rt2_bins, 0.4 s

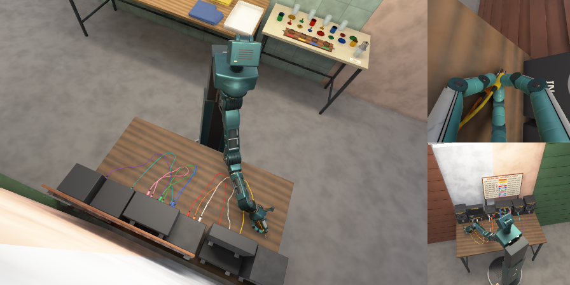R 677 216 26, 74 37 -56, 64 -65 41, 9, tips 0 -14 152, 10 6 150, -11 7 152. Base. Camera 807 -231 1374, -46 12 -88, 6 99 11

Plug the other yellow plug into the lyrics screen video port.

0 128 128 146 128 128 128 255 128 127 128 128 128 129 127 129 129 128 128 128
